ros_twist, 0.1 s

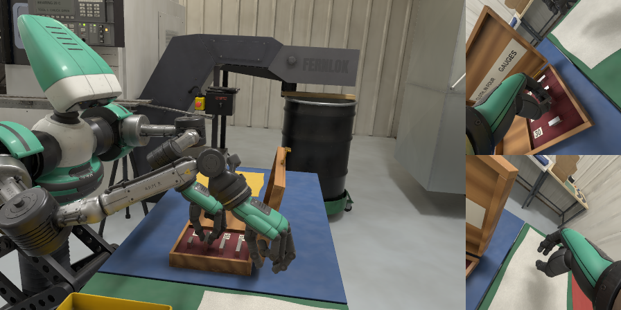R 730 -224 961, 5 1 -100, 100 9 5, 17, tips 15 31 124, 24 62 125, 6 63 125, -10 40 66, -22 39 59. L 553 -81 908, -1 11 -99, -99 -13 0, 4, tips 15 -36 124, 23 -55 126, 6 -55 125, -10 -43 56, -22 -41 51. Base. Camera 843 -851 1344, -28 92 -27, 95 31 5

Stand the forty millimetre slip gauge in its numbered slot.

right_twist: {linear: {x: 0.000, y: 0.000, z: 0.000}, angular: {x: 0.00, y: 0.00, z: 0.00}}
right_gripper: {position: 0.016}
right_thumb: {thumb_x: 0.000, thumb_y: 0.000, thumb_z: 0.000}
right_index: {index_x: 0.000, index_y: 0.000, index_z: 0.000}
right_middle: {middle_x: 0.000, middle_y: 0.000, middle_z: 0.000}
right_ring: {ring_x: 0.000, ring_y: 0.000, ring_z: 0.000}
right_little: {little_x: 0.000, little_y: 0.000, little_z: 0.000}
left_twist: {linear: {x: -0.011, y: 0.014, z: -0.014}, angular: {x: -0.37, y: -0.21, z: 0.01}}
left_gripper: {position: 0.000}
left_thumb: {thumb_x: 0.000, thumb_y: 0.000, thumb_z: 0.000}
left_index: {index_x: 0.000, index_y: 0.000, index_z: 0.000}
left_middle: {middle_x: 0.000, middle_y: 0.000, middle_z: 0.000}
left_ring: {ring_x: 0.000, ring_y: 0.000, ring_z: 0.000}
left_little: {little_x: 0.000, little_y: 0.000, little_z: 0.000}
cmd_vel: {linear: {x: 0.000, y: 0.000}, angular: {z: 0.00}}
